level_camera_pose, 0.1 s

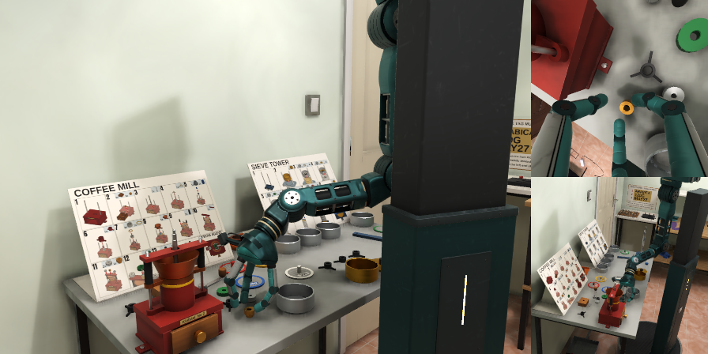R -50 441 869, -24 95 -19, 75 31 58, 42, tips 0 -29 153, 25 15 153, -26 15 153. Base. Camera 481, 0 18 98, 100 2 0
R487610467476595481575531558042t500500500i500500500m500500500 B500500500

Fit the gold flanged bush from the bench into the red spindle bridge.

R487613467476595481575531558042m499500500
